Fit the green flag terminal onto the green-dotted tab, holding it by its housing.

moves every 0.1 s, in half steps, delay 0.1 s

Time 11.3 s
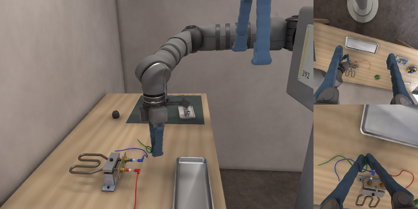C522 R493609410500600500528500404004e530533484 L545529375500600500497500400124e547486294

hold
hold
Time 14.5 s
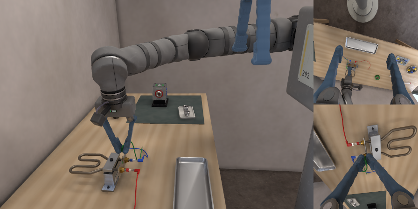C522 R469600400501599512401500513004e527533451 L545529375500600500497500400124e547486294

R500514497
R498512499
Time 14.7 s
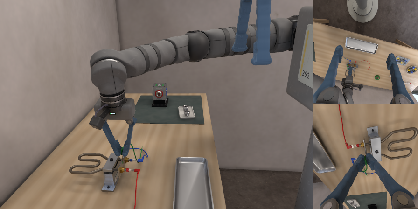C522 R468602399502599512401500514004e528534449 L545529375500600500497500400124e547486294

R500510500
R500508500
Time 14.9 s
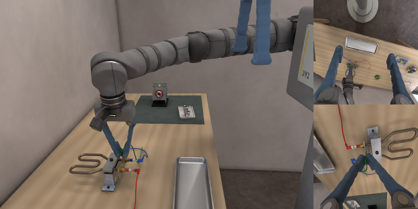C522 R468603399501599512401500514004e528535449 L545529375500600500497500400124e547486294

hold
hold
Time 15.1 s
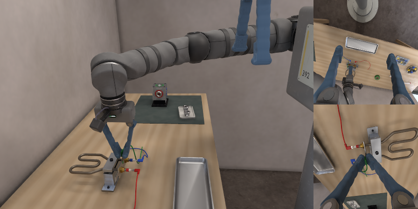C522 R468603399501599512401500514004e528535449 L545529375500600500497500400124e547486294

hold
R501508498
R501512498
R501516498
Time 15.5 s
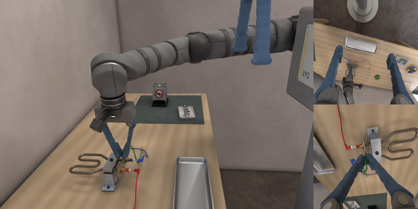C522 R468603399501599512401500514003e528535449 L545529375500600500497500400124e547486294

R501518498
R501518498
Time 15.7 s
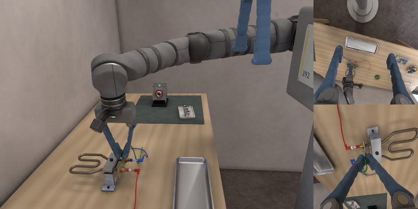C522 R468604399501599512401499514003e528535449 L545529375500600500497500400124e547486294

R501518498
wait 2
R501510498
R501502498501500498510
R501502498501500498508
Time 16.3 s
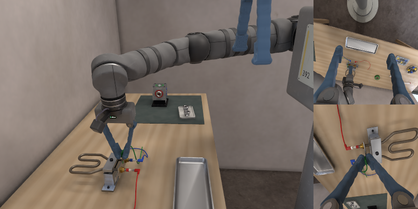C522 R468604399501599512401499514003e528535449 L545529375500600500497500400124e547486294

hold
hold
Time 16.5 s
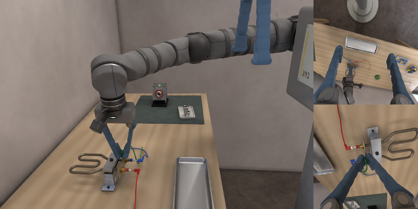C522 R468604399501599512401500514003e528535449 L545529375500600500497500400124e547486294

hold
hold
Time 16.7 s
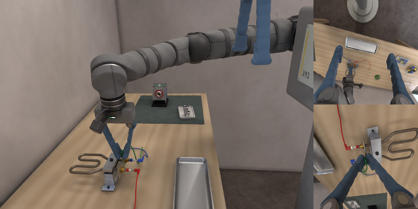C522 R468604399501599512401500514003e528535449 L545529375500600500497500400124e547486294

hold
hold
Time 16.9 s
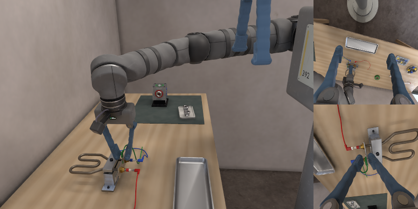C522 R468604399502599512401500513014e528535448 L545529375500600500497500400124e547486294

R498496499497500500500
R498490499492500501500
R498480496486500502500
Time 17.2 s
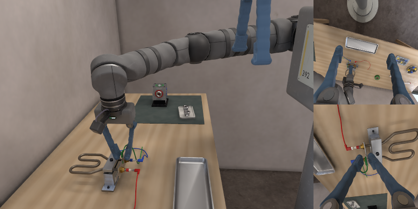C522 R468604399502599512401500513014e528535449 L545529375500600500497500400124e547486294

R498474493482500501500
R500470490480500503500
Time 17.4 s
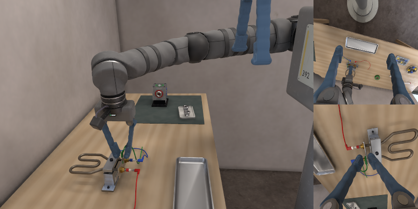C522 R468602399501600507401500514014e527535453 L545529375500600500497500400124e547486294

R499476492
R501486496492500501500
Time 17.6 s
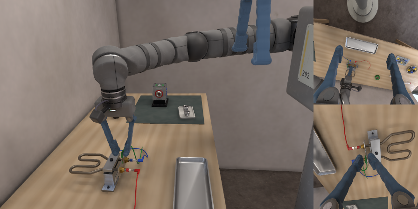C522 R468600398500600503401500513014e527535454 L545529375500600500497500400124e547486294

hold
R500500500498500499486
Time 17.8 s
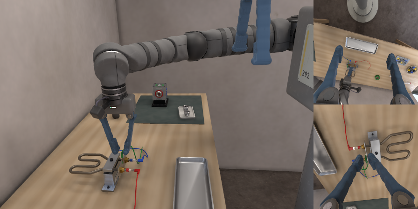C522 R468599398500600501401500514014e527535456 L545529375500600500497500400124e547486294

hold
hold
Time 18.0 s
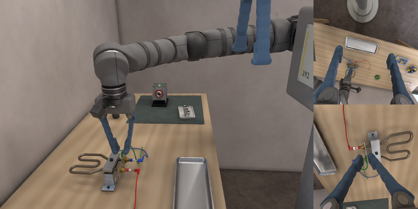C522 R468599398500600500401500514014e527535457 L545529375500600500497500400124e547486294

hold
hold
